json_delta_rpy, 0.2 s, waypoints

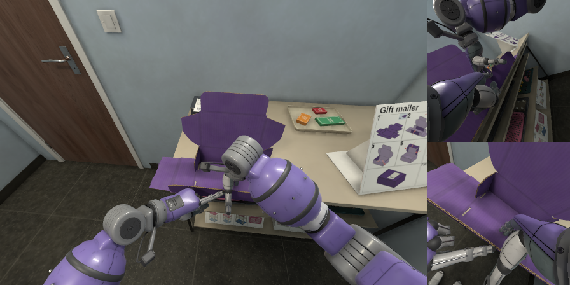R 408 -19 857, -38 0 -92, 92 0 -38, 96, tips 17 -31 114, 21 106 124, 4 104 124, -12 107 122. L 359 77 832, 28 -23 -93, -55 76 -35, 0, tips 30 -83 88, 27 -142 99, 5 -40 64, -10 -38 59. Base. Camera 148 7 1358, 70 6 -71, 9 -100 0

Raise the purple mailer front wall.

{"right": {"position": {"x": -6.3, "y": -1.6, "z": -7.8}, "rotation": {"roll": -0.2, "pitch": 1.4, "yaw": -0.1}, "thumb": {"thumb_x": 0.1, "thumb_y": -0.4, "thumb_z": -0.2}, "index": {"index_x": 1.0, "index_y": -0.5, "index_z": 0.8}, "middle": {"middle_x": -1.0, "middle_y": 13.0, "middle_z": -3.0}, "ring": {"ring_x": 0.1, "ring_y": -0.8, "ring_z": 0.0}}, "left": {"position": {"x": -2.3, "y": -0.8, "z": -9.6}, "rotation": {"roll": -2.3, "pitch": -2.2, "yaw": 1.0}, "thumb": {"thumb_x": 0.2, "thumb_y": 0.0, "thumb_z": -0.3}, "index": {"index_x": -12.0, "index_y": -5.0, "index_z": -7.0}, "middle": {"middle_x": 0.0, "middle_y": 0.0, "middle_z": -0.1}, "ring": {"ring_x": 0.0, "ring_y": 0.0, "ring_z": -0.1}}, "base": {"forward": 0.0, "left": 0.1, "turn_left": 0.0}}
